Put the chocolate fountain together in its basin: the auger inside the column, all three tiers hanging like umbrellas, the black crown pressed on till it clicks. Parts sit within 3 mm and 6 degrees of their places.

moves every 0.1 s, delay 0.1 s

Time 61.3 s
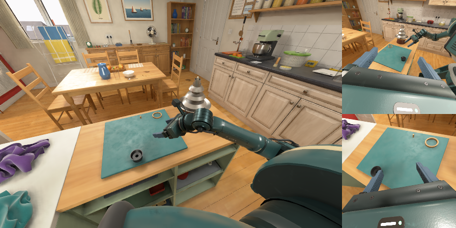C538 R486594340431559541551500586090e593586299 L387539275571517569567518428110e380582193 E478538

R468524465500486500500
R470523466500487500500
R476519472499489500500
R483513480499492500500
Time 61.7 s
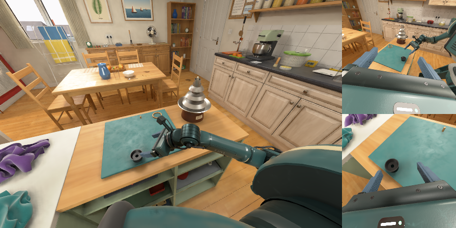C538 R472604325424559526532499595094e585594298 L387539275571517569567518428110e380582193 E478538

R491506490500495500500
R497502497
hold
hold
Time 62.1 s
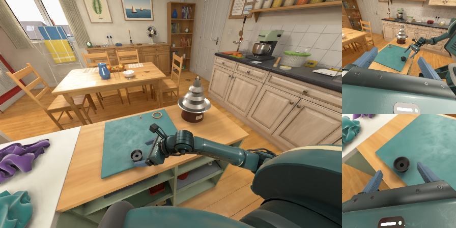C538 R467608320422559520525500597094e582596298 L387539275571517569567518428110e380582193 E478538

hold
R492507503500500500497
R484515506500500500492
R479519509
R478520509500500500496
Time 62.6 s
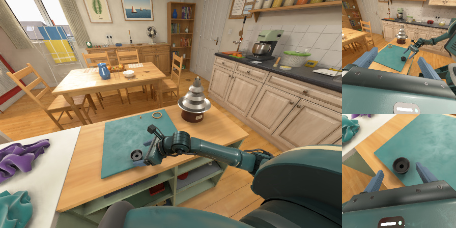C538 R464611321422559520524500597086e579597298 L387539275571517569567518428110e380582193 E478538

R482516506
R488510504e490503502
R495505502e496500502
hold
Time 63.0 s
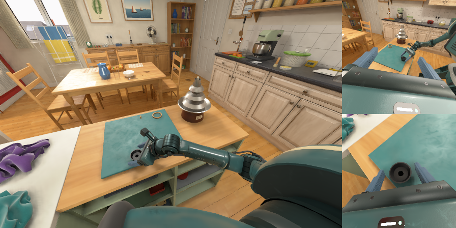C538 R456617324422559520524500597082e572600298 L387539275571517569567518428110e380582193 E478538

hold
R500500500500500500465
R500500500
hold
